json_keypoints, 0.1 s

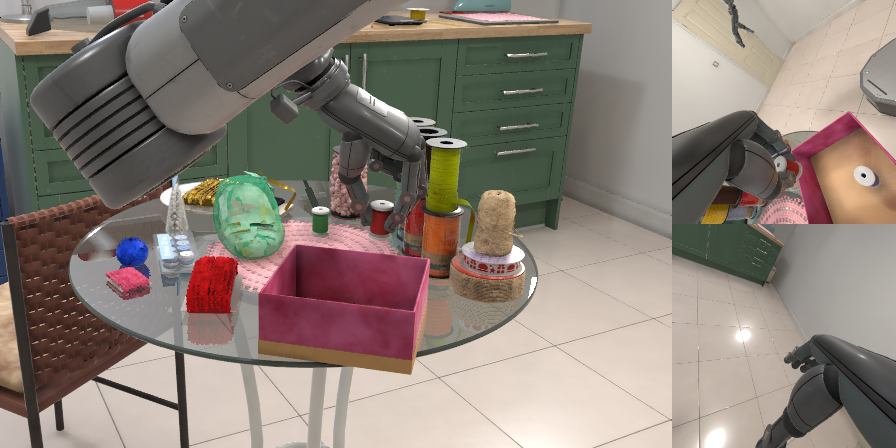R 687 -495 253, 0 0 -100, 100 0 0, 114, tips 18 -13 147, 25 124 148, 5 125 149, -15 125 145, -33 123 122. L 541 519 139, 24 4 -97, -23 97 -2, 8, tips 18 -42 148, 28 -68 150, 8 -67 149, -12 -50 67, -26 -50 61. Camera -328 319 452, 90 27 -35, 29 -96 3
{"right": {"points": [687.3, -494.5, 373.1, 620.0, -494.5, 253.2, 754.2, -494.5, 252.9], "thumb": [17.7, -12.6, 147.0], "index": [25.1, 124.1, 148.4], "middle": [4.7, 124.6, 149.1], "ring": [-14.9, 125.1, 144.7], "little": [-33.4, 122.9, 122.4]}, "left": {"points": [512.1, 514.1, 255.0, 537.9, 532.6, 138.4, 544.3, 505.4, 138.9], "thumb": [17.8, -41.6, 148.0], "index": [28.4, -67.9, 149.6], "middle": [7.5, -66.8, 149.3], "ring": [-12.3, -50.4, 66.9], "little": [-26.2, -49.8, 60.5]}}

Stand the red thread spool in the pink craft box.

{"right": {"points": [687.3, -494.4, 373.0, 620.0, -494.5, 253.1, 754.2, -494.5, 253.0]}, "left": {"points": [486.5, 538.4, 250.2, 509.4, 555.9, 133.3, 517.5, 537.6, 133.9], "thumb": [18.7, -51.9, 145.0], "index": [27.1, -62.8, 147.9], "middle": [7.2, -61.1, 147.0], "ring": [-12.1, -50.0, 67.2], "little": [-25.6, -49.5, 60.6]}}
